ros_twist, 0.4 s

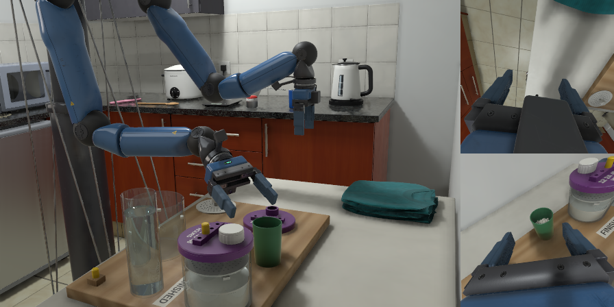R 640 -284 125, 77 -47 -43, -54 -84 -5, 94. L 596 230 185, 0 0 -100, 0 -100 0, 94. Base. Camera 996 -1082 456, -44 87 -25, 90 44 -4

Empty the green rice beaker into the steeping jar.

right_twist: {linear: {x: 0.030, y: -0.032, z: -0.076}, angular: {x: -0.22, y: -0.11, z: -0.16}}
right_gripper: {position: 0.094}
left_twist: {linear: {x: 0.000, y: 0.000, z: 0.000}, angular: {x: 0.00, y: 0.00, z: 0.00}}
left_gripper: {position: 0.094}
cmd_vel: {linear: {x: 0.000, y: 0.000}, angular: {z: 0.000}}
